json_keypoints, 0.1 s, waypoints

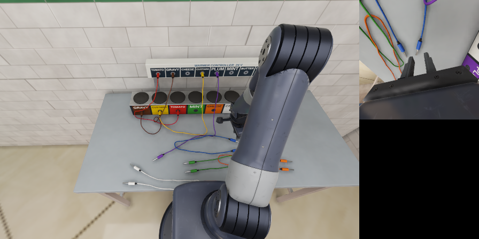R 421 -137 860, 4 -22 -98, 99 16 0, 28. Base. Head 0 55. Camera 14 153 1571, 57 0 -82, 0 -100 0
{"arm": {"points": [416.6, -110.7, 977.1, 397.3, -140.6, 860.0, 444.6, -132.8, 860.0]}, "base": [0.0, 0.0, 0.000], "head": [0.001, 0.959]}

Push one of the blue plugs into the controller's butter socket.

{"arm": {"points": [411.0, -113.9, 963.3, 389.3, -142.2, 846.3, 437.1, -138.5, 846.3]}, "head": [0.013, 0.960]}
